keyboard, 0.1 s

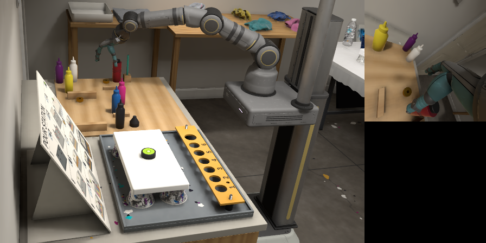R -255 635 1741, 0 100 -1, -87 1 50, 81, tips 13 -10 103, 17 87 105, 4 90 105. Base. Camera 741, 5 45 89, 100 -10 0

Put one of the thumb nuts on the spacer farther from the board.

> a1 f8 x1
